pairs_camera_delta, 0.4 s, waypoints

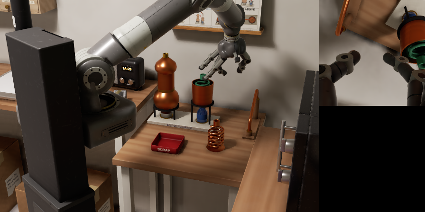R 306 -153 1898, 12 67 73, -99 14 3, 42, tips 0 -34 176, 30 117 163, 0 31 178, -30 124 157. Base. Camera 939, -2 -91 -42

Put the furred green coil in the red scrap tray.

position x=-101 y=-16 z=+17 rotation rx=+4.9 ry=-18.7 rz=-0.7 grip=+1 thumb thumb_x=+0 thumb_y=+0 thumb_z=+0 index index_x=+0 index_y=+5 index_z=-4 middle middle_x=+0 middle_y=+0 middle_z=+0 ring ring_x=+0 ring_y=-1 ring_z=+0 | base forward=+0 left=+0 turn_left=+0.0
